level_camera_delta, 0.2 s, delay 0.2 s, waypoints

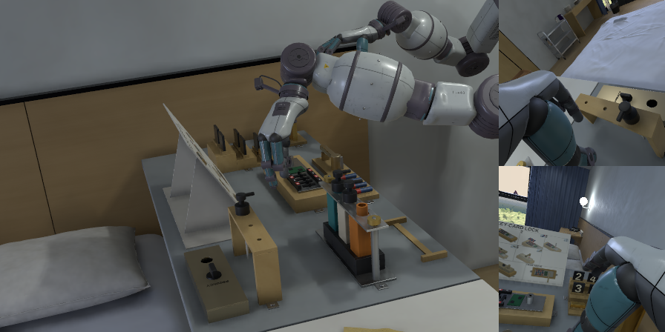R 238 464 1957, -39 84 -38, -92 -40 4, 119, tips 21 -14 152, 30 130 154, 6 130 154. L 11 527 1302, -2 100 -9, 37 9 93, 30, tips 21 -23 153, 22 -92 155, 9 -55 92. Camera 737, -4 36 93, 99 10 0

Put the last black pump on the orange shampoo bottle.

R501499500500500500500t500500500i500500500m500500500 L416513496510457498499t500500500i500500500m500500500
